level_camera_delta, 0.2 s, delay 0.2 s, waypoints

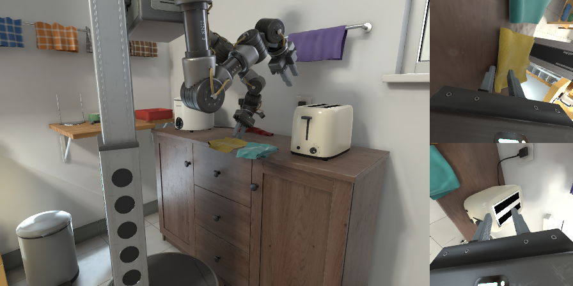R 284 -19 970, 53 69 49, 51 -72 47, 42. L 106 250 1218, -40 83 -39, -65 -56 -52, 27. Base. Camera 1080, 0 23 97, 100 1 0

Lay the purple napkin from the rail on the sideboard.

R500500499500500500500 L519498518511496493499 B500500500
